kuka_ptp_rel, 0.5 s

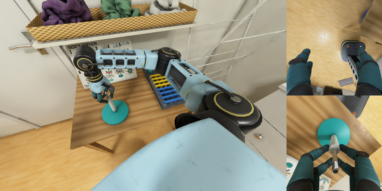R joints 79 28 -76 98 -97 100 138, 457 -68 157, -2 1 -100, -36 93 2, 19, tips 18 -17 131, 19 18 131, -19 6 127, -19 -5 128. L joints 22 103 -10 123 -73 94 -60, 354 379 236, 0 0 -100, 0 -100 0, 112, tips 19 66 131, 19 -66 131, -19 -66 131, -19 66 131. Torso joints 629. Base. Head -38 54. Camera 111 -44 570, 46 -36 -81, -62 -79 0

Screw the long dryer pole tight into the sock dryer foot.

R: PTP_REL {A1 -0.74, A2 1.16, A3 0.85, A4 0.69, A5 -0.48, A6 0.09, A7 17.59}
R: GRIP(3.4)
R: SET_thumb({thumb_x 0.4, thumb_y -1.1, thumb_z 0.1})
R: SET_index({index_x -1.0, index_y 1.1, index_z 0.5})
R: SET_middle({middle_x 0.0, middle_y 1.1, middle_z 0.0})
R: SET_ring({ring_x 0.0, ring_y -1.5, ring_z 1.0})
L: PTP_REL {A1 -0.15, A2 -0.09, A3 0.13, A4 -0.08, A5 -0.06, A6 0.05, A7 -0.02}
